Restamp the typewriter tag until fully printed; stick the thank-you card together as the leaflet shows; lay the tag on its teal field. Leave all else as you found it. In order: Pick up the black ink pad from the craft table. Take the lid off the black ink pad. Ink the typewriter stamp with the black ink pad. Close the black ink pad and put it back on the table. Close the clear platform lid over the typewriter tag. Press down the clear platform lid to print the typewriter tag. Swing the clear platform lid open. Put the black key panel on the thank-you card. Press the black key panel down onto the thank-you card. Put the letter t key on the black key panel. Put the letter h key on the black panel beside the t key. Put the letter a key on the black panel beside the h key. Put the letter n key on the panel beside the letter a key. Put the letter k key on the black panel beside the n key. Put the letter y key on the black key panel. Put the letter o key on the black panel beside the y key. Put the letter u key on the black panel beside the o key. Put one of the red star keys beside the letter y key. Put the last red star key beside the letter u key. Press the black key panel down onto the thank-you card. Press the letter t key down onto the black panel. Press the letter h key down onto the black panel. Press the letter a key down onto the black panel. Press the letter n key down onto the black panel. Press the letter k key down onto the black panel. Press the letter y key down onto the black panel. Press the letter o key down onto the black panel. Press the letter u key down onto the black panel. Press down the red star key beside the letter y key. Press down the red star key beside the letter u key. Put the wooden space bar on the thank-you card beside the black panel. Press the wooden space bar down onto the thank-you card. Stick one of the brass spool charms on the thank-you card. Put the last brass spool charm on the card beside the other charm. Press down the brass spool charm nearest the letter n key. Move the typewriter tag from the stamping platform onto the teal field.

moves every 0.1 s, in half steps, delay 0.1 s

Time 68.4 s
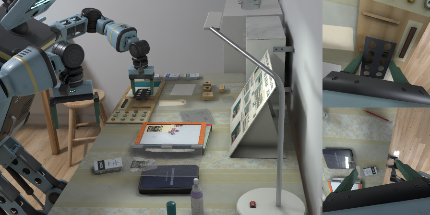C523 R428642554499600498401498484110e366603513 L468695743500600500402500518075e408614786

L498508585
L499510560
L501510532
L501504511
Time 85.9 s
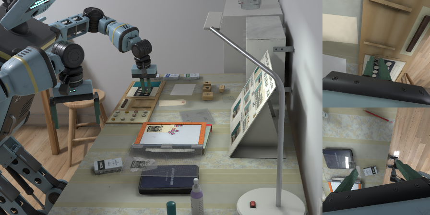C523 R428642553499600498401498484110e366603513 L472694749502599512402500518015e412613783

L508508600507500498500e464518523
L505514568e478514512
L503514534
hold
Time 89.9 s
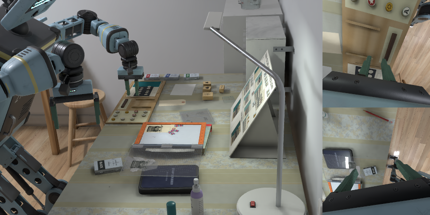C523 R428642553499600498401498484110e366603513 L455693733500600501402500518029e404616789

L447502397e557492462
L445504396e563494454
L452508413
L469512441
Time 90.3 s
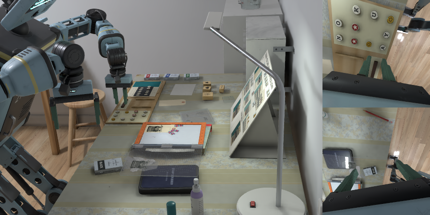C523 R428643553499600498401498484110e366604513 L443694710500600501402500518029e416615781

L486512471
L495508490
hold
hold
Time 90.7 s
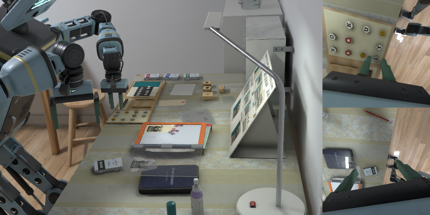C523 R428642553499600498401498484110e366604513 L440696705500600500402500518029e422616775

hold
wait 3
L499510502
L501518502
L501518502
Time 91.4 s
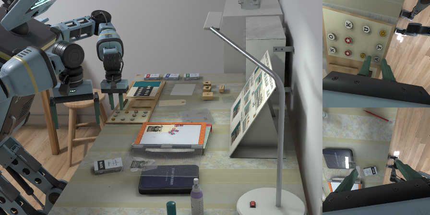C523 R428642553499600498401498484110e366604513 L440698705500600500402500518029e422616776

L499512502
hold
hold
hold
L500500500500500500470
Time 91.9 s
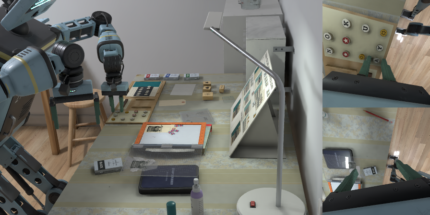C523 R428642553499600498401498484110e366604513 L440700705500600500402500518029e422617775

hold
hold
hold
L503496505
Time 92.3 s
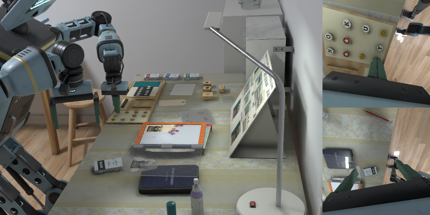C523 R428642553499600498401498484110e366604513 L440699705500600500402500518000e422617775

L508478515
L525472543502500499500
L547480582506500500500
L562490608509500498500e450494537
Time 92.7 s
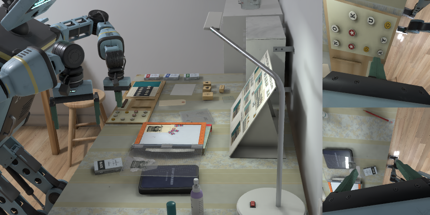C523 R428642553499600499401498484110e366604513 L444695712501600502402500518000e419616779

L564498615511500499500e455492533
L566500615511500499500
L564500617511500499500
L564502615511500497500
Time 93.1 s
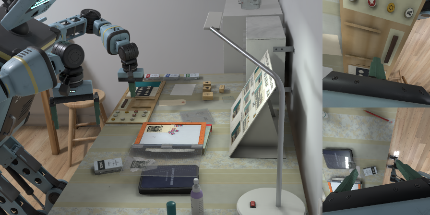C523 R428643553499600498401498484110e366604513 L458694737501600509402499518000e408615786

L564504615509500496500
L557508598509500498500
L537514565
L520514533
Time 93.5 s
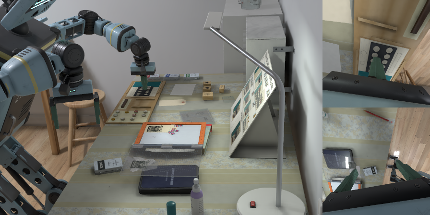C523 R428642554499600498401498484110e366604513 L471696760502599515402499517000e405617788

L509506513
Le502494499
L501500498
hold
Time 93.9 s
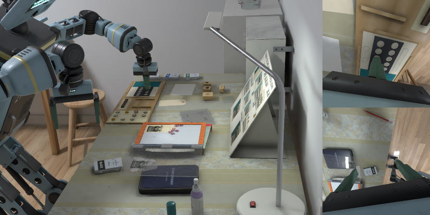C523 R428642553499600498401499484110e366603513 L472697763502599515402500517000e406617788

hold
hold
hold
L493486488500500500529
L484472470498500499500
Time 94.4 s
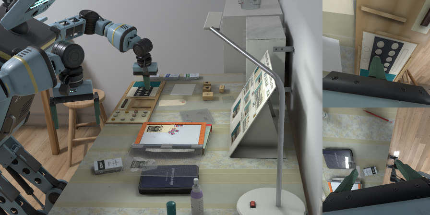C523 R428642553499600498401498484110e366603513 L472697762502599515402499517000e406617788

L463476435496500501500
L444488400491500502500
L436494385491500502500e512492495
L434498383491500502500
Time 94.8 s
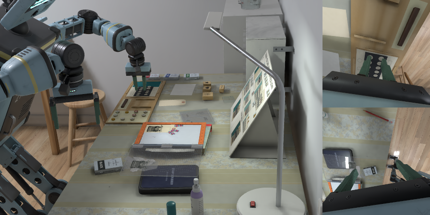C523 R428642553499600498401498484110e366603513 L463692746502599511402500518029e405616788

L434500383489500503500
L434502383489500503500
L434506383489500503500e553492461
L439508388491500504500
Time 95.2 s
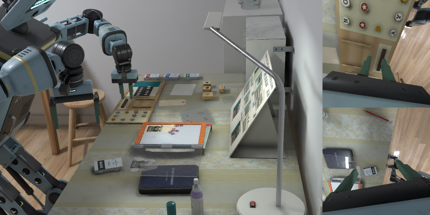C523 R428642554499600498401498484110e366603513 L449692720501600504402500518029e411615784

L455514420493500502500
L472522452
L487516480
hold
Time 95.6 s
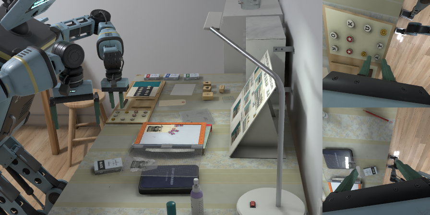C523 R428642553499600498401498484110e366603513 L440696705500600501402500518029e421615776

hold
hold
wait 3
L502510501
L501520502
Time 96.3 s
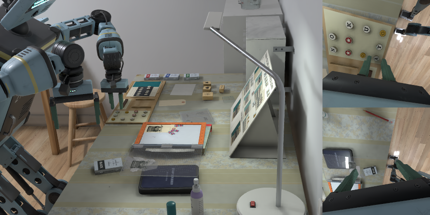C523 R428642553499600498401498484110e366603513 L440696705500600500402500518029e422616776

L499520502
L500514500
L500510500
L500508500
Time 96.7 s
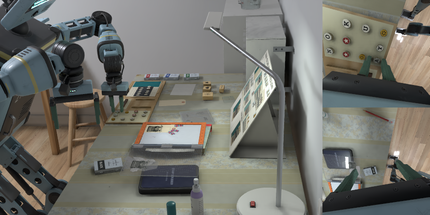C523 R428642553499600498401498484110e366603513 L440700705500600500402500518029e422617775

L500506500
L500504500
hold
hold
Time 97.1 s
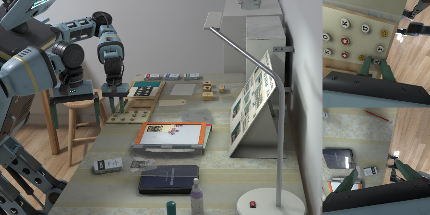C523 R428642553499600498401498484110e366603513 L440701705500600500402500518029e423618775

hold
L500504500
hold
L500506500
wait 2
L499498502
L498492501
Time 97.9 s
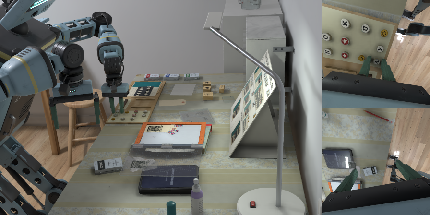C523 R428642553499600498401498484110e366603513 L440701705500600500402500518029e423618775

hold
hold
hold
L500500500500500500471
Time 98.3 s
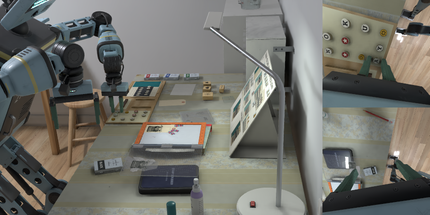C523 R428642553499600498401498484110e366603513 L440700705500600500402500518029e422618775

hold
hold
hold
L502496501
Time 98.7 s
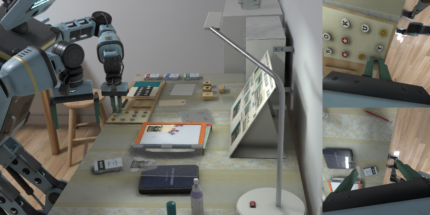C523 R428642553499600498401498484110e366603513 L440700705500600500402500518016e422618775

L506482508
L514470525502500501500
L536474563506500500500
L557484596509500498500e450488542
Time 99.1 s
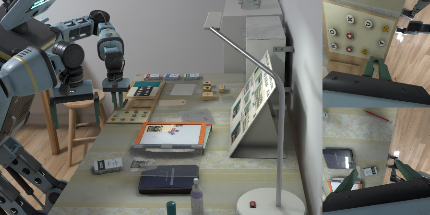C523 R428642553499600498401498484110e366603513 L442696709500600501402500518015e420616778

L563494612509500498500e446494541
L564498615509500498500e453500534
L566500617511500497500
L566500615511500497500
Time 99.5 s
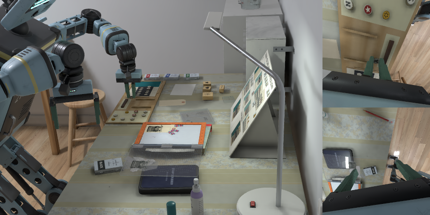C523 R428643553499600498401498484110e366603513 L456694734501600507402500518015e409615786

L566504615511500497500
L563508612511500499500
L547512582
L528516548e505500497
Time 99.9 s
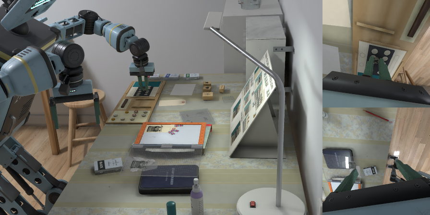C523 R428642553499600498401498484110e366604513 L470695759502599514402499517015e405617788

L513512520503500497500e505496497
hold
hold
hold
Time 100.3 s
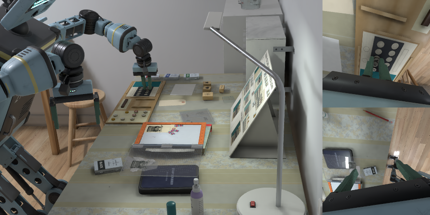C523 R428642553499600498401498484110e366603513 L472697763503599516402500517015e406616788

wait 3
L499504502
L499508504
L499508504
L499506502
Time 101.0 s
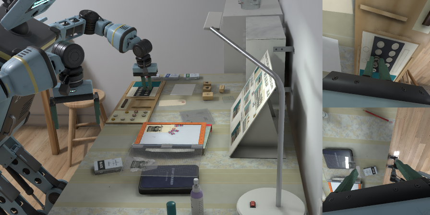C523 R428642553499600498401498484110e366603513 L472698763503599516402500517015e406617788

L500504500
L499502498498502501500
L501502498491502502500
L500502500484500504500
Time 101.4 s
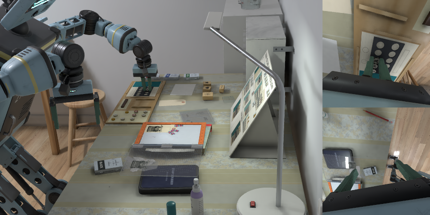C523 R428642553499600498401498484110e366603513 L472699763503599514402500518015e406617788

L499502502480498505500
L500502500480500503500
L500500500487500500500
hold
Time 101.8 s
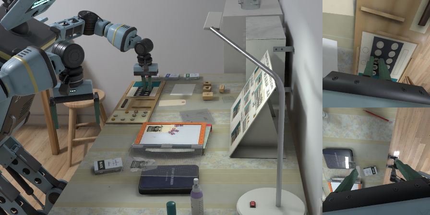C523 R428642553499600498401498484110e366603513 L472699763500600501402500518015e404618789

hold
hold
L500500500502500501514
hold
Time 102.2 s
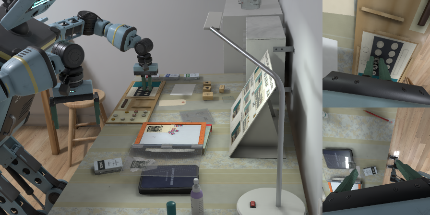C523 R428642553499600498401498484110e366603513 L472699763500600500402500518017e403618789

hold
hold
L500498500
L500492500
L500482492
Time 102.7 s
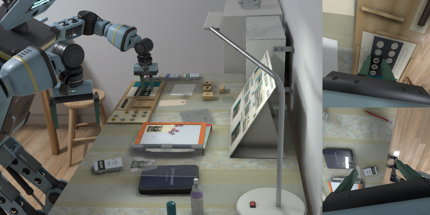C523 R428642553499600498401498484110e366603513 L472699763500600501402500518029e404618789

L499474481
L500474450
L500482408
L497492380e553486468
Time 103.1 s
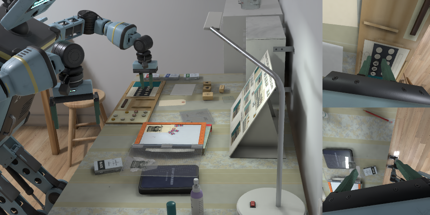C523 R428642554499600498401498484110e366603513 L472694755500600500402500518029e404617789

L498496372e562482458
L498498372e564486452
L498500372e566492444
L498502372e570490433
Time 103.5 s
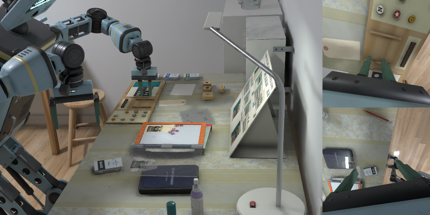C523 R428643553499600498401498484110e366604513 L471693727500600501402500518029e417614780

L500504373
L498510393
L497516430
L500512465
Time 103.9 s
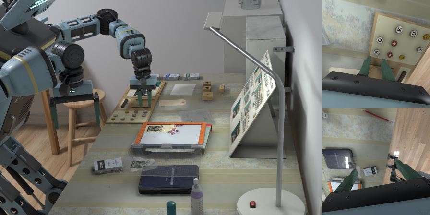C523 R428643553499600498401498484110e366603513 L471695702500600501402500518029e431613765

L500506487
hold
hold
hold
hold
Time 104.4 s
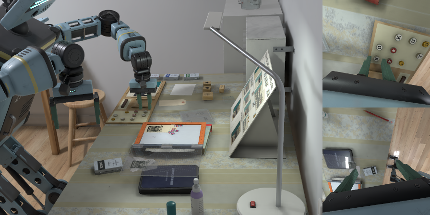C523 R428642553499600498401498484110e366603513 L471696699500600500402500518029e434614761

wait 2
L500512500
L499524502
L499522502
L500512500
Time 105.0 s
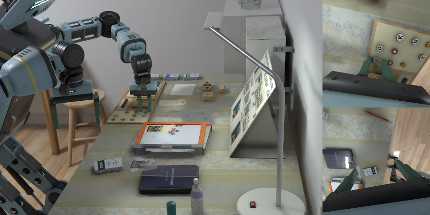C523 R428642553499600498401498484110e366603513 L471699699500600500402500518029e434615761

hold
L500502500
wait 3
L500500500500500500470
hold
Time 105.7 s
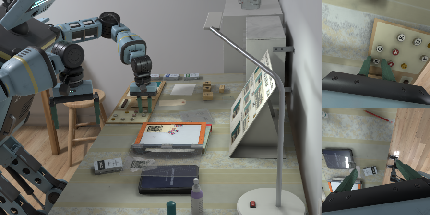C523 R428642553499600498401498484110e366603513 L471700699500600500402500518029e434616761

hold
hold
L501490504
L501474511
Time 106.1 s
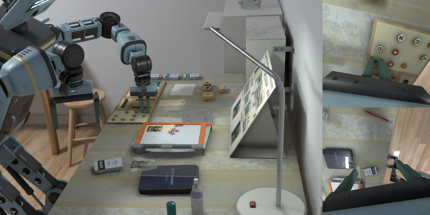C523 R428642553499600498401498484110e366603513 L471700699500600500402500518016e434616761

L501468538502500499500e483480524
L499478581506500500500e463484550
L499488610509500498500e452490559
L501494619511500499500
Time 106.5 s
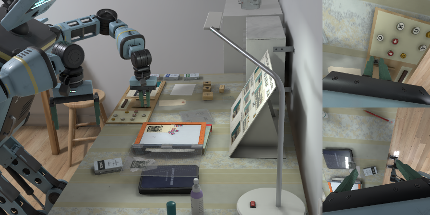C523 R428643553499600499401498484110e366604513 L471695708500600502402500518016e429613767

L501498617511500499500
L501502619511500499500
L501502617511500499500
L501504617509500498500
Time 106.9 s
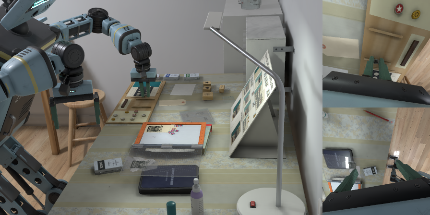C523 R428643553499600498401498484110e366603513 L471694735502600510402500518016e417614780

L500508600509500498500e461504528
L500514565
L501514532
hold
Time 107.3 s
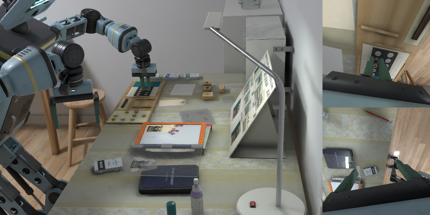C523 R428642554499600498401499484110e366603513 L471696756503599515402500518016e408615786

L501502502
L500500500
hold
hold
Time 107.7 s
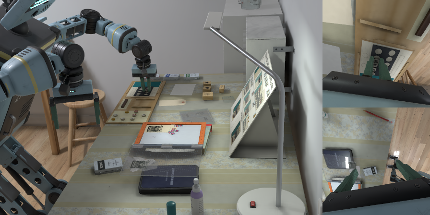C523 R428642553499600498401498484110e366603513 L471697757502599516402500518016e408616787

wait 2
L500504500
L499508502
L499508502
L499506502
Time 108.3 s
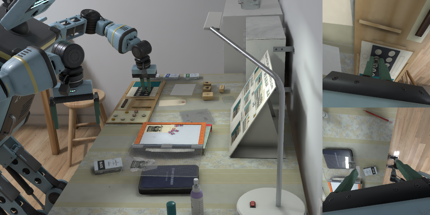C523 R428642553499600498401498484110e366603513 L471698758502599516402500518016e408616787

L498504499
L499502498
L501502498491500502500
L500502500482500503500
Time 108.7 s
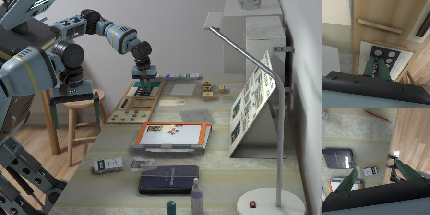C523 R428642553499600498401498484110e366603513 L471699757502599516402500518016e408616786

L499502502480500503500
L500502500480500503500
hold
L500500500496500501500
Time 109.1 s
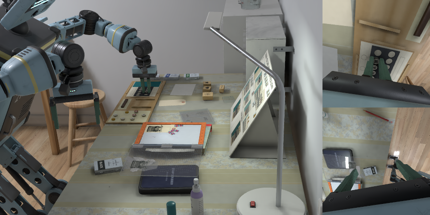C523 R428642553499600498401498484110e366603513 L471700757500600502402500518016e405617788

hold
hold
hold
L500500500500500500513
hold
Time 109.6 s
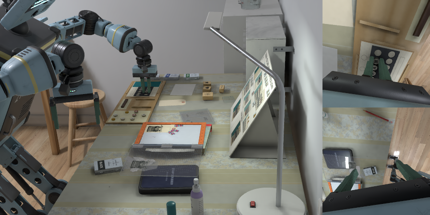C523 R428642553499600498401498484110e366603513 L471700758500600500402500518016e405617788

hold
hold
L500496500
L500490500
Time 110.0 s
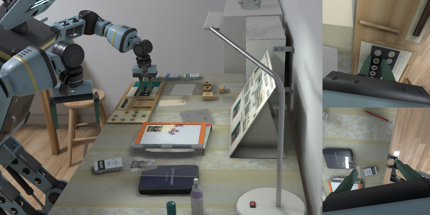C523 R428642553499600498401498484110e366603513 L471699757500600500402500518029e405617788

L500482494
L497474482
L491476452
L484484412e527486485
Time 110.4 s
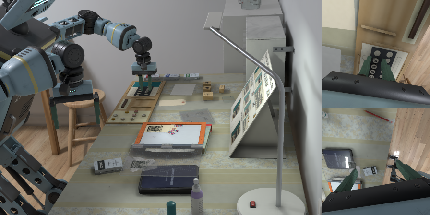C523 R428642553499600498401498484110e366603513 L470695755500600500402500517029e404616788

L479492386
L478494377
L477498379
L477500379500500500500e566486444
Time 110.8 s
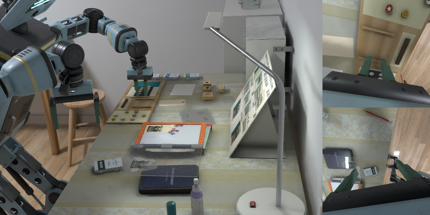C523 R428642553499600498401498484110e366603513 L466693729500600500402500518029e412614783

L477500379e569486435
L477500379e566488432
L477504381
L479504379
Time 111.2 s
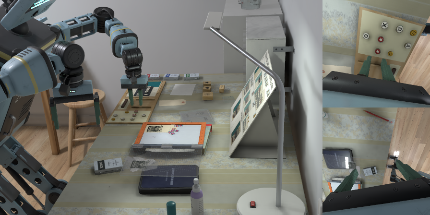C523 R428643553499600498401498484110e366603513 L461694703500600500402500518029e427612770

L482508397
L489512432
L494512465e517504470
Le506496485
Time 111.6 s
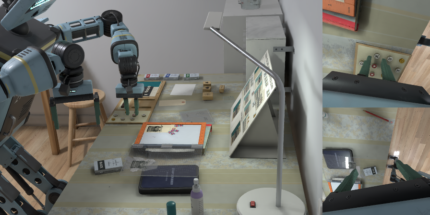C523 R428643553499600498401498484110e366603513 L457696683500600500402500518029e438613754

hold
L502500501
hold
hold
